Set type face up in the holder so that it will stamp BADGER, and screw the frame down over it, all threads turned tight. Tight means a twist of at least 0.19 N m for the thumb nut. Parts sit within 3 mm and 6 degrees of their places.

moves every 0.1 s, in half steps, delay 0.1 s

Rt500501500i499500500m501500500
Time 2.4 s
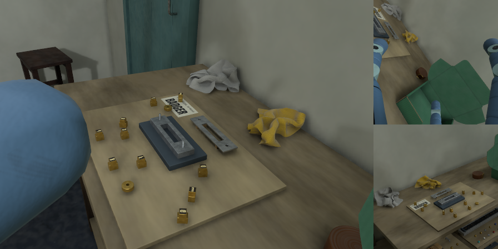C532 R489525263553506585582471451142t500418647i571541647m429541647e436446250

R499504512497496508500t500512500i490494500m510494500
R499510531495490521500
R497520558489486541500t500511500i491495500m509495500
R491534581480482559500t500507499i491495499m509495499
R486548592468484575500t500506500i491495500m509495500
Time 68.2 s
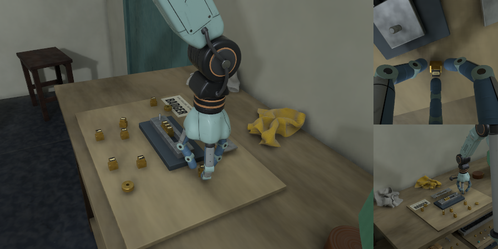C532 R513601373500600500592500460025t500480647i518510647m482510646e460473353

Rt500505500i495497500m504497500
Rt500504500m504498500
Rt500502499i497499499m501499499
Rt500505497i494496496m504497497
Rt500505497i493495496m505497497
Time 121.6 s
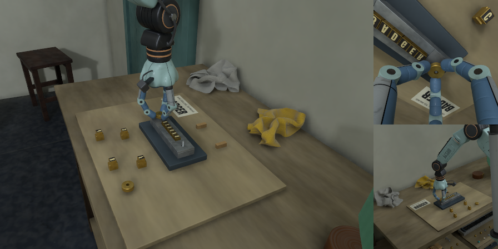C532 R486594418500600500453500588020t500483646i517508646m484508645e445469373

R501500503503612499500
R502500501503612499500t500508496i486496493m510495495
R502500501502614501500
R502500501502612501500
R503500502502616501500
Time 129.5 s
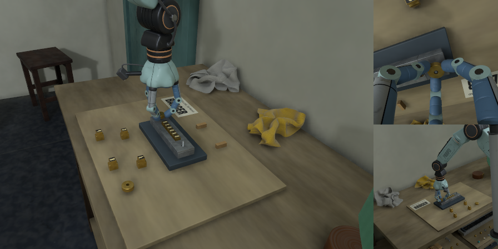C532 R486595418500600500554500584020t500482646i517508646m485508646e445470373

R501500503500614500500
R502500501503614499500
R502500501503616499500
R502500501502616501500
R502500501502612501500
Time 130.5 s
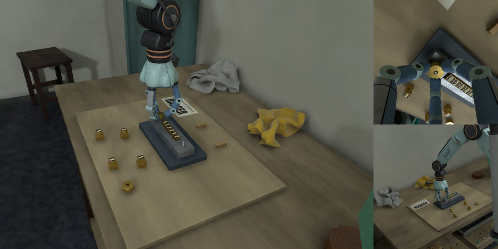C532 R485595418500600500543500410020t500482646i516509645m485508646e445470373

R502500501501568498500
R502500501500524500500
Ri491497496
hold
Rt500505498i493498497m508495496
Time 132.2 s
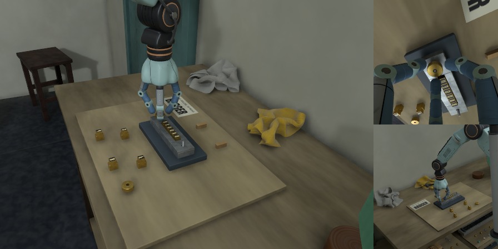C532 R486593418500600500597500477033t500475647i521512647m479512647e445469373

R500500500498386499500
R500500500498388499500
R500500500497386501500
R500500500497386501500
R500500500498388499500
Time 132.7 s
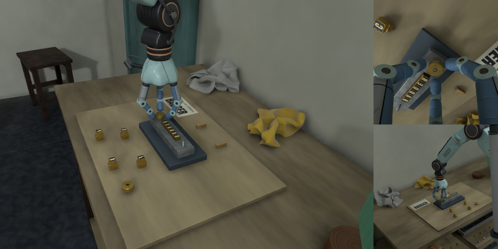C532 R486593418500600500567500574033t500475647i522513646m479512647e445469373

R500500500500386500500
R500500500500386500500
R500500500498386499500
R500500500498386499500
R500500500498388499500
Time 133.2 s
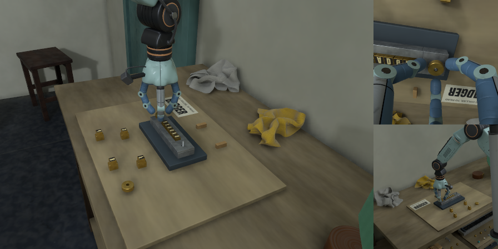C532 R486593418500600500467500595033t500475647i522513646m479512647e445469373

R500500500498388499500
R500500500498386499500
R500500500498386499500
R500502500498388499500
R500506500498388499500
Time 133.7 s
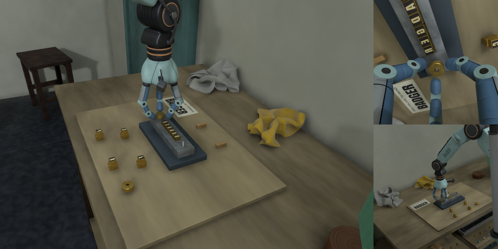C532 R486593418500600500402500517033t500475647i522513646m479512647e445469373

R500510500500396500500
R500506500500432500500
R500502500
R498500499500496500500
hold
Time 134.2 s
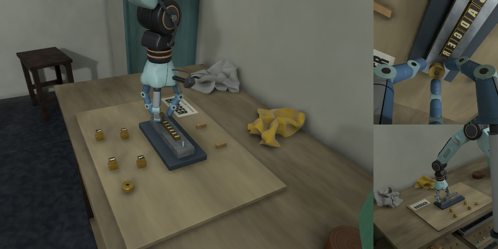C532 R486595418500600500409500458033t500475647i522513646m479512647e445469373

hold
Rt500505500i496498500m505497500
hold
Rt500505500
Rt500503500i496498500
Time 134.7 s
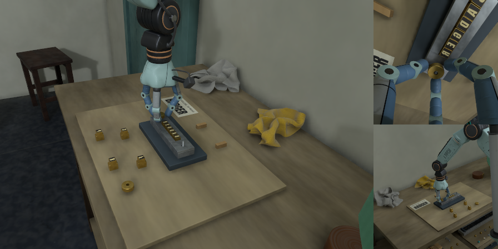C532 R486595418500600500409500458025t500480647i518511646m483510647e445469373

Rt500503499i497498499m505497498
Rt500506497i493495496m509494495
Ri495497497m508495496
Rt500505498i495497498
R502498501500508500500i495497498
R500498500500548500500t500506498i493496497m508495496
R500498500500590500500
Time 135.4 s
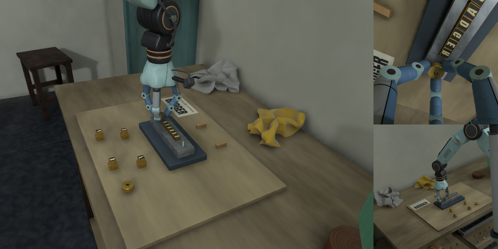C532 R486595418500600500407500464020t500483646i516509646m485510646e445470373

R500498500502608501500
R500500500502614501500i492497497m508494496
R500498500502614501500t500506497
R500498500500614500500
R500500500500614500500
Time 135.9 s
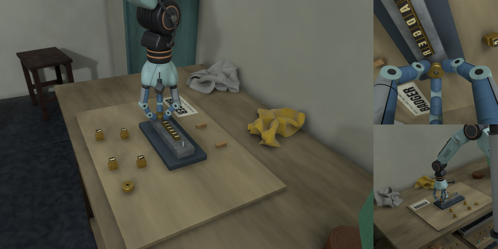C532 R486595418500600500421500561020t500482646i516509646m485509646e445470374

R500500500502612501500t500506498
R500498500502614501500
R500498500502614501500
R500500500502614501500m507494497
R500500500502614501500t500505498i493498497m506495497
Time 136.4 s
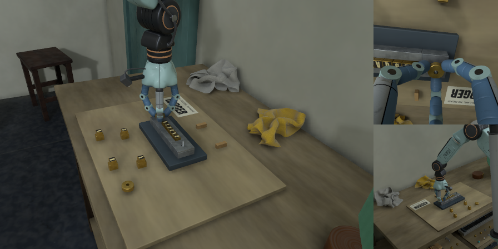C532 R486595418500600500515500599020t500482646i516509646m485509646e445470373

R502500501500612500500i494499498
R502500501500612500500t500504498i495499498m505496497
R500500500503614499500m504496498
R500500500503612499500
R500500500502612501500
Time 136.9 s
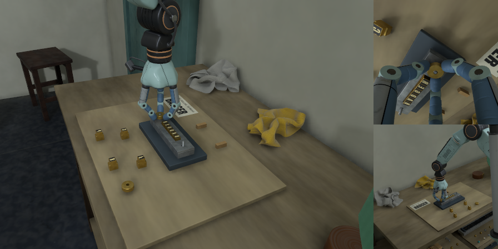C532 R485595418500600500594500535020t500482646i516509646m484509647e445470374

R502500501502612501500t500505498m506496497
R502500501502612501500
R500500500502614501500m505496497
R500500500500612500500i495498498m506496497
R502500501500612500500
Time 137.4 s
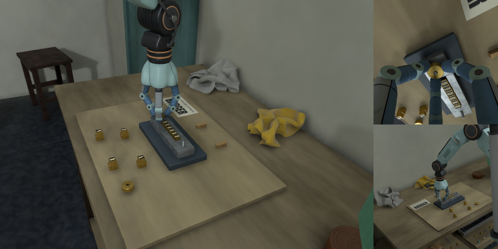C532 R485595418500600500576500435020t500482646i516509646m484509647e445470374

R502500501502612501500t500506498
R500500500503606499500m507495497
R500500500500568500500
R502500501500526500500
Rt500503499i497500499m504496498
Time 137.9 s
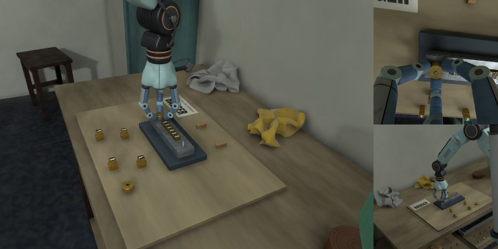C532 R485595418500600500504500400020t500482646i516509646m484509647e445470374

hold
Rt500502499i498500499m503496498
R500498500t500501500i499500500m501499500
R500496500t500499500i501500500m499500500
R502492501t500497500i503501500m497502500
R502490501500492500500t500495500i504502500m496502500
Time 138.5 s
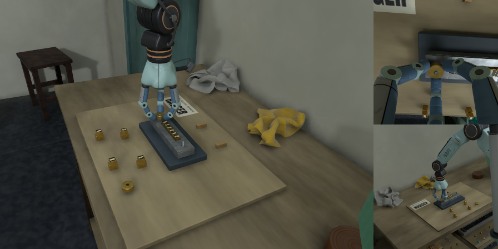C532 R486594418500600500503500400024t500481647i517510646m482511647e445469373

R500494500498454499500t500494500i504503500m495503499
R498498499498412499500t500496500m496502500
R500500500498392499500m498501500
R500500500500390500500
R500500500499388502500
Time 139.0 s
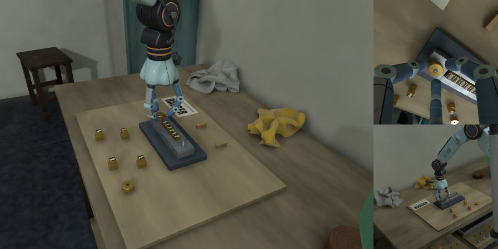C532 R486593418500600500571500430034t500475647i521513646m478513647e445469373

R501500498498390499500
R500502500498388499500
R500500500498390499500
R500500500498390499500
R500500500498394499500
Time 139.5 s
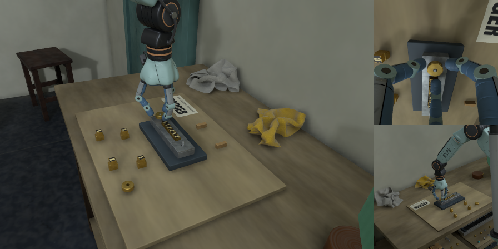C532 R486593418500600500596500526034t500475647i521513646m478513647e445469373

R500506500499434502500
R500510500
R500508500500498500500
hold
hold
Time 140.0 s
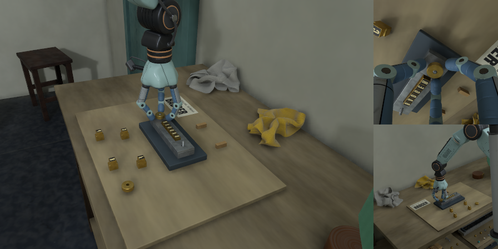C532 R486595418500600500585500553034t500475647i521513646m478513647e445470374

R500500500500500500500
Rt500505500i497498501m505497500
hold
Rt500505500i496497500m505497500
Rt500501499i498498499m502498499
Rt500505498i494496497m506496497
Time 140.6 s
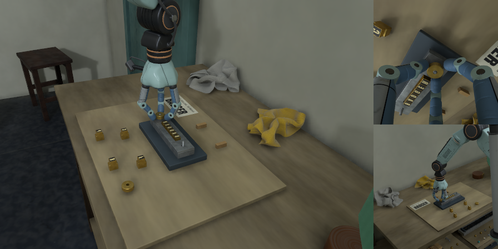C532 R486595418500600500585500553024t500480647i518510647m483510647e445470374

Rt500508496i490494495m510494494
Rt500510496i489494494m512493494
Rt500508497i492495496m509494495
R500500500500508500500i492496496
R500498500500544500500
R500498500502584501500
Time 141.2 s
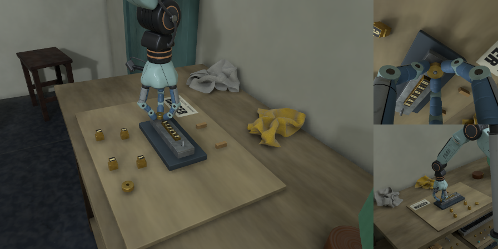C532 R486595418500600500588500547020t500481646i516508645m485509645e445470374

R500500500502604501500
R500500500500608500500
R499498502500608500500m507493497
R500500500503608499500i491499497m506491497
R500500500503610499500i491500497m505489496
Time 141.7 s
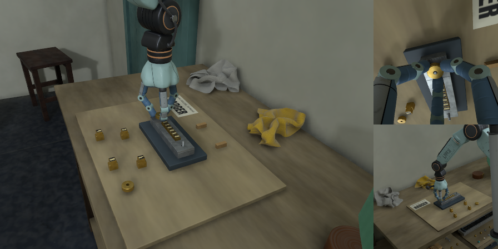C532 R485595418500600500589500455020t500482646i516506645m487512646e445470374

R500498500502608501500
R500500500502608501500i491502497m504487495
R499500502500602500500i491501497m503485495
R500500500500566500500i490500497m506486495
Rt500508496i489501496
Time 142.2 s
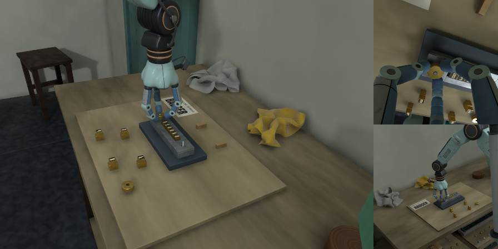C532 R486595418500600500515500401020t500482646i515508645m485511646e445470373

Ri490499496m509489494
Rm509492495
Rt500505498i493499497m507494496
Rt500502499i498499499m502498499
Rt500499500i501500500m499500500
Rt500497500i503502500m497501500
Rt500495500i504503500m495502500
